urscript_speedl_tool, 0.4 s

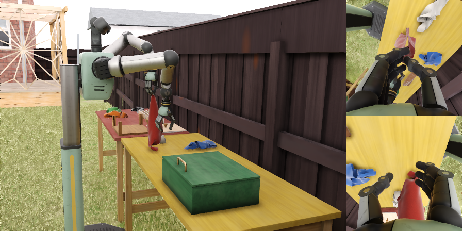R -45 451 2034, -1 100 6, -94 1 -35, 49, tips 0 -34 145, 23 33 146, 0 33 147, -23 33 147. L -143 248 2225, -1 100 0, 77 1 63, 0, tips 0 7 145, 23 2 145, 0 -8 149, -23 0 145. Base. Camera 634, 0 18 98, 100 -1 0

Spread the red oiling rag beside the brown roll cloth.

speedl(in_tool([0.007, 0.003, 0.009, 0.01, -0.58, 0.01]), a=5) # right
rq_move(154) # right
set_thumb([0.000, 0.000, 0.000]) # right
set_index([0.000, 0.000, 0.000]) # right
set_middle([0.000, 0.000, 0.000]) # right
set_ring([0.000, 0.000, 0.000]) # right
speedl(in_tool([-0.005, -0.002, -0.055, 0.00, 0.00, 0.07]), a=5) # left
rq_move(255) # left
set_thumb([0.000, 0.000, 0.000]) # left
set_index([0.000, 0.000, 0.000]) # left
set_middle([0.000, 0.000, 0.000]) # left
set_ring([0.000, 0.000, 0.000]) # left
set_base([0.000, 0.000, 0.000])
